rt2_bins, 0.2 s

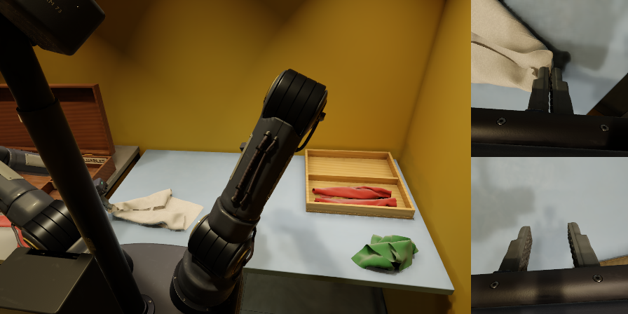R 423 -255 994, 25 26 -93, 97 -4 25, 40. L 415 355 837, 14 -34 -93, -34 87 -37, 2. Base. Camera -360 -339 1634, 81 17 -56, 16 -98 -7

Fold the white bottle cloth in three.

0 128 128 128 128 128 128 162 127 131 125 127 128 129 255 128 128 128
